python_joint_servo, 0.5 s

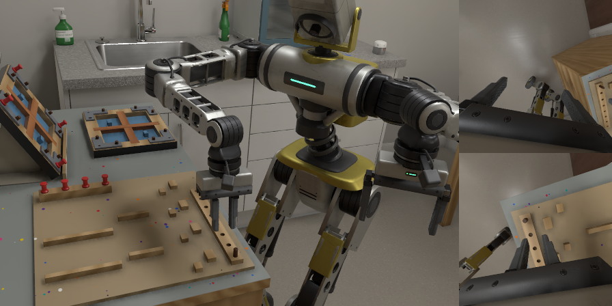R joints 89 10 -95 89 -93 78 19, 433 46 80, 6 11 -99, 87 -49 0, 27. L joints 100 85 -81 120 -80 106 -119, 330 370 204, 0 0 -100, 42 -91 0, 110. Torso joints 368. Base. Camera 1069 597 671, -68 -58 -45, -67 74 6
right.servo_j([1.553, 0.175, -1.660, 1.552, -1.626, 1.359, 0.327])
right.gripper.move(0.027)
left.servo_j([1.743, 1.481, -1.420, 2.088, -1.394, 1.844, -2.072])
left.gripper.move(0.110)
torso.move(0.368)
base.move(0.000, 0.000, 0.000)

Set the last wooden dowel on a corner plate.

right.servo_j([1.537, 0.038, -1.656, 1.402, -1.630, 1.349, 0.270])
left.servo_j([1.743, 1.482, -1.421, 2.087, -1.394, 1.842, -2.074])
